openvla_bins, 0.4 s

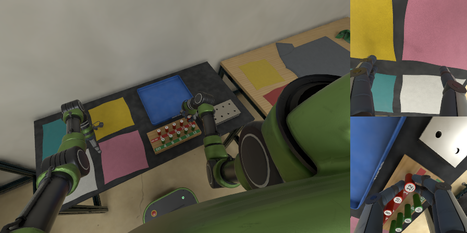R 82 8 995, 3 50 86, 90 36 -24, 11, tips 0 -15 145, 12 15 146, -12 13 146. L -445 133 918, 0 50 86, 43 78 -45, 126, tips 0 75 145, 12 -74 147, -12 -74 147. Base. Camera 945, 0 -50 -86

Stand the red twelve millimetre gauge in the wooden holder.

129 131 133 128 127 129 0 128 128 128 128 128 128 128 128 128 128 128 128 128 128 128 255 128 128 128 128 128 128 128 128 128 128 128 128
